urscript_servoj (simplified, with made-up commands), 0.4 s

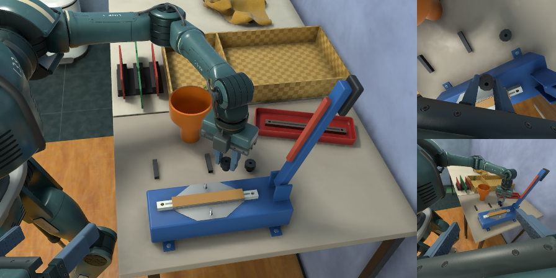R joints 18 60 31 126 -48 88 -46, 301 -243 359, 20 90 -39, 93 -5 37, 110. L joints 83 30 -80 88 -97 96 125, 507 124 111, 1 0 -100, 93 -38 1, 27. Torso joints 429. Base. Camera 517 -490 847, -6 67 -74, 99 13 4
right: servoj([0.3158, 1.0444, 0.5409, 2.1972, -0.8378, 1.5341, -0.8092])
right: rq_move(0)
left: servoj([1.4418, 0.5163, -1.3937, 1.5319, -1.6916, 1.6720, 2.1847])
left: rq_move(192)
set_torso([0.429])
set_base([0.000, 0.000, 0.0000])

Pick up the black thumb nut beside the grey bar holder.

right: servoj([0.3168, 1.0455, 0.5402, 2.1973, -0.8374, 1.5334, -0.8087])
left: servoj([1.4641, 0.3076, -1.4056, 1.4702, -1.6897, 1.6886, 2.4322])
left: rq_move(216)
set_base([0.000, 0.000, 0.0001])
